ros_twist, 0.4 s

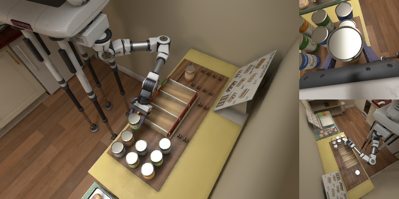R 574 -296 141, -13 -69 -72, -98 18 0, 65. Base. Camera 905 -682 1093, -28 48 -83, 91 42 -6

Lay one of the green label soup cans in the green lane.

twist: {linear: {x: 0.037, y: 0.124, z: 0.053}, angular: {x: 0.58, y: -0.11, z: 0.00}}
gripper: {position: 0.055}
cmd_vel: {linear: {x: 0.000, y: 0.000}, angular: {z: 0.000}}
